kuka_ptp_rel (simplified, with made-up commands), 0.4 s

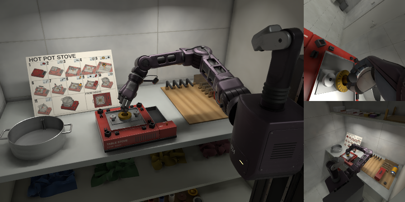R joints -12 103 12 102 125 -52 -67, 454 -359 118, 30 -14 -94, 41 91 0, 23, tips 12 22 104, 20 58 105, 6 58 105, -9 35 49, -18 34 44. Torso joints 539. Base. Camera 469 566 643, -12 -87 -47, -99 13 1

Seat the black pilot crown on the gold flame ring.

PTP_REL {A1 -15.64, A2 8.15, A3 8.19, A4 -12.93, A5 16.69, A6 -9.06, A7 -5.40}
GRIP(7.6)
SET_thumb({thumb_x 0.9, thumb_y 4.6, thumb_z -1.0})
SET_index({index_x 0.4, index_y -1.9, index_z -0.5})
SET_middle({middle_x 0.0, middle_y -1.9, middle_z -0.3})
SET_ring({ring_x -0.1, ring_y 0.1, ring_z -0.8})
